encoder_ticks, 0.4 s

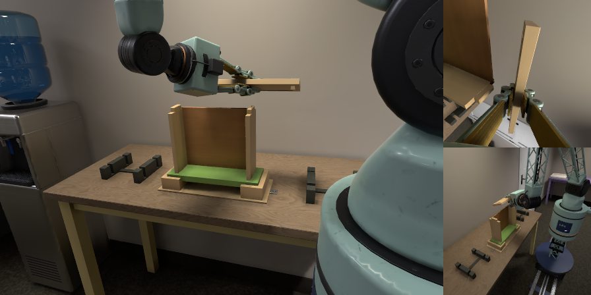R joints 25 39 138 -82 73 77, 329 -491 328, -50 -81 -30, -1 -34 94, 14. Torso joints 157. Camera 168 299 431, 30 -89 -34, -95 -30 -5
2331,2497,3615,1111,2877,2926,14,157

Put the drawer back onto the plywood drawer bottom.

2238,2618,3507,1179,3052,3037,0,157
